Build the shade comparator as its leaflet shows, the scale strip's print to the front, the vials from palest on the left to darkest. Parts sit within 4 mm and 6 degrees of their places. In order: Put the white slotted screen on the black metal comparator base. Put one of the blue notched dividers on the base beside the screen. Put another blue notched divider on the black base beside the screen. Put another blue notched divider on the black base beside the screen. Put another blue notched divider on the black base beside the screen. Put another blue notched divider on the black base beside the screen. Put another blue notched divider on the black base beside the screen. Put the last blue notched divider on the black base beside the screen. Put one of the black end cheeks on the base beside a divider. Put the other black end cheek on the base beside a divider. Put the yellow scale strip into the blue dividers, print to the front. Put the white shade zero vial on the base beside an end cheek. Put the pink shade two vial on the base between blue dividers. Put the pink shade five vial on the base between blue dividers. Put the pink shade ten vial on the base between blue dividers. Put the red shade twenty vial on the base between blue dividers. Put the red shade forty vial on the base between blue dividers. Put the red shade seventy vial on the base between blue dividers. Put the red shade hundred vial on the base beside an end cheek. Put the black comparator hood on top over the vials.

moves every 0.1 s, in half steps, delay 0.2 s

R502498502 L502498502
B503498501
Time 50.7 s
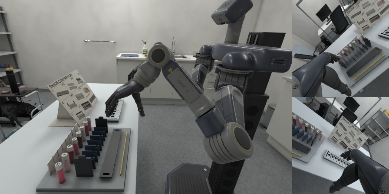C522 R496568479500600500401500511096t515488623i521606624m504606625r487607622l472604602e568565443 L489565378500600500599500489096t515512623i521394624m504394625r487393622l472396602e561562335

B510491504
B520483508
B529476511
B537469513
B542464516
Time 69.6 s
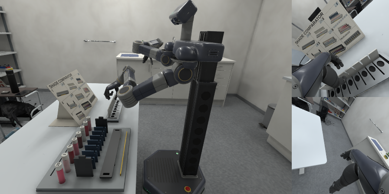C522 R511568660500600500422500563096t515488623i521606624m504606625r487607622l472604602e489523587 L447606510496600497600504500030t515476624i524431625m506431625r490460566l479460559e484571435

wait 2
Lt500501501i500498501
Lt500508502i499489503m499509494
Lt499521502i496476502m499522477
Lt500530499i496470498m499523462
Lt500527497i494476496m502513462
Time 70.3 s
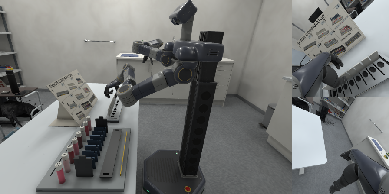C522 R511568660500600500422500563096t515488623i521606624m504606625r487607622l472604602e489523587 L447605510496600497600504500036t515481626i523423628m505437621r490460566l479460559e484571435

Li495487496m501504477
Lt500507498m500502491
Lm500501494
Li499499500
hold
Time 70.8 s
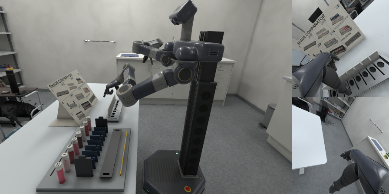C522 R511568660500600500422500563096t515488623i521606624m504606625r487607622l472604602e489523587 L447605510496600497600504500070t515511623i516395624m506457579r490460566l479460559e484571435

hold
L503500478t500491501i500512502
L501500456
L500498434t500492501i500508501
L500498416502500498500t500494500i500503500e520508427
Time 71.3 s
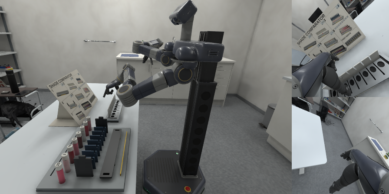C522 R511568660500600500422500563096t515488623i521606624m504606625r487607622l472604602e489523587 L447605507496600496600504500063t515507624i515401625m506457575r490460566l479460559e485572430

L503494404502498498500t500495501i500504501m500500499r500500499
L503490396t500497500i500502500r500501500
L501488392500500498500t500497500i500503500r500500499e546508411
L499486392t500500499i500499499r500500501e550502413
L499484392502498498500t500501500m500500501e556502419
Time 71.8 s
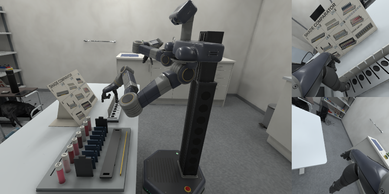C522 R511568660500600500422500563096t515488623i521606624m504606625r487607622l472604602e489523587 L447603482497600498600503501051t515499625i515408626m506457574r490460566l479460559e495575407

L501486392e564502426
L501488392e568500432
L501490392500500498500e572502440
L501496394e573504450
L501502398502498498500e571504460
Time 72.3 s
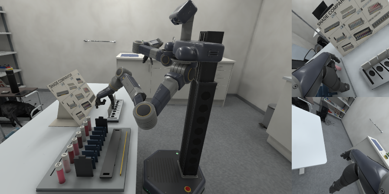C522 R511568660500600500422500563096t515488623i521606624m504606625r487607622l472604602e489524587 L447600452498600499600502502052t515499625i515407625m506457575r490460567l479460559e513576387

L500510412e563506470
L500514430e551506481
L501518454
L503520476
L502512490
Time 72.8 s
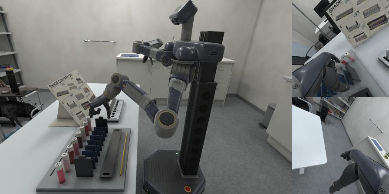C522 R511568659500600500422500563096t515488623i521606624m504606625r487607622l472604602e489523587 L447602428500600500600500503052t515499625i515407625m506457575r490460567l479460559e530578380

hold
hold
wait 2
L500516500
L500532500
L500540498
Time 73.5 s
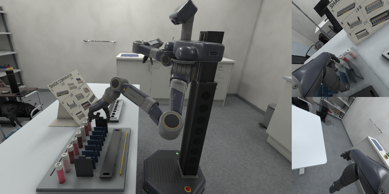C522 R511568659500600500422500563096t515488623i521606624m504606625r487607622l472604602e489523587 L447605427500600500600500502052t515499625i515407625m506457575r490460567l479460559e531580380

L502542498
L502536500
L502524500e504506502
L502512498
hold
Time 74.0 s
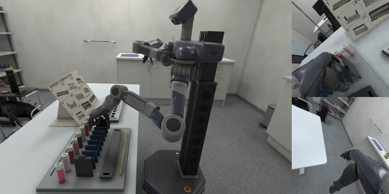C522 R511568659500600500422500563096t515488623i521606624m504606625r487607622l472604602e489524587 L446615427500600500600500502052t515499625i515407625m506457575r490460567l479460559e535584382

hold
hold
Lt500492500i500510500
Lt500489500i500513500
Lt500489500i500511500
Lt500501500i500501500
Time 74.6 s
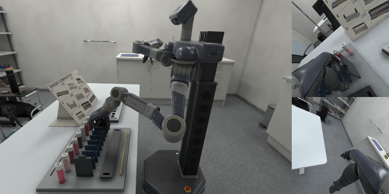C522 R511568660500600500422500563096t515488623i521606624m504606625r487607622l472604602e489524587 L446616426500600500600500503042t515493625i515416625m506457575r490460567l479460559e535584382

Lt500495500i500507500m500500499r500500499
Lt501488499i501514499m500500497r500500497l500500498
Lt501481498i502519498
Lm500500497r500500497l501500497
Lt500480498i501520497m501500497r500500497
Lm501500497r500500497l501500498
Lm500500497r500500497l500500498
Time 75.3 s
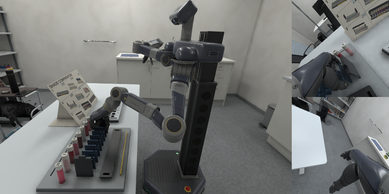C522 R511568660500600500422500563096t515488623i521606624m504606625r487607622l472604602e489524587 L446616426500600500600500503039t515491624i516418625m506457571r490460563l479460556e535584382

L502500500
Lt501480498m500500497r500500497l500500498
hold
Lm500500497r500499498l500499498
hold
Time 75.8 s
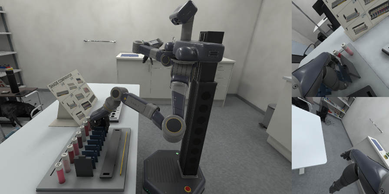C522 R511568660500600500422500563096t515488623i521606624m504606625r487607622l472604602e489524587 L447616427500600500600500503039t515491624i514418625m506456566r491460559l479460553e535584382

L502490500
L502476500m500499498r499499499l500499499
L502458500
L502440502
L502422504i503520497m500499500r500499499e464458485
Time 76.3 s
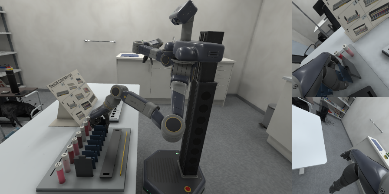C522 R511568659500600500422500563096t515488623i521606624m504606625r487607622l472604602e489524587 L447611427500600500600500503039t515491624i514418625m506456563r490459557l478459551e533582381

L502406510e454446485
L503402520e446444493
L507406534e438446502
L509424550e436450510
L508448564e433458520
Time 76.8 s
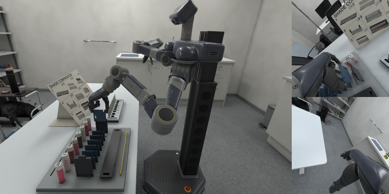C522 R511568659500600500422500563096t515488623i521606624m504606625r487607622l472604602e489523587 L447587432499600500600501503040t515491624i516418625m506455563r490458556l478458551e521569378

L510472578e433470532
L514494592e431482546
L513510600e433492554
L513524602e436498562
L513532598
